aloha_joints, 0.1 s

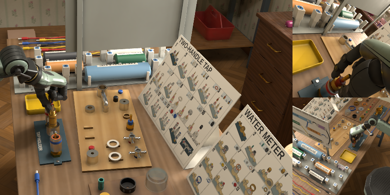R joints -20 -11 120 17 -73 -26, 439 212 97, 4 4 -100, 70 72 5, 0, tips 4 42 148, 35 67 150, 8 54 84, -13 50 74. Torso joints 757. Base. Camera 620 -978 929, 10 83 -55, 99 -6 9
[-0.347, -0.185, 2.086, 0.301, -1.266, -0.446, 0.00, 0.004, 0.042, 0.148, 0.035, 0.067, 0.150, 0.008, 0.054, 0.084, -0.013, 0.050, 0.074, 0.757, 0.000, 0.000, 0.000]

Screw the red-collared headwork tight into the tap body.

[-0.348, -0.185, 2.085, 0.300, -1.265, -0.446, 0.00, 0.018, 0.052, 0.147, 0.029, 0.057, 0.145, 0.009, 0.054, 0.083, -0.013, 0.050, 0.073, 0.757, 0.000, 0.000, 0.000]
